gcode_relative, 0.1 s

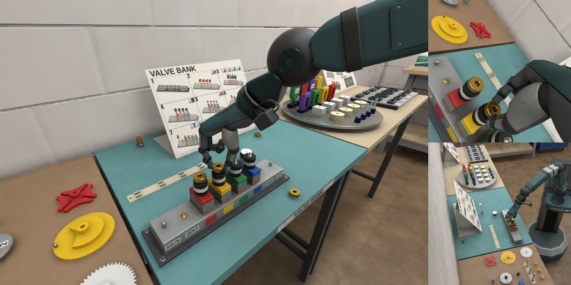R 523 -392 122, 0 0 -100, 75 -66 0, 9, tips 10 31 125, 18 64 126, 6 45 70. Base. Camera 600 -55 360, -17 -86 -47, -98 21 -2

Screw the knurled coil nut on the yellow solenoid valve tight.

G91 G1 X0.0 Y0.0 Z0.0 A0.0 B0.0 C0.0 S0.0
M100 (thumb) 1.2 0.4 0.2
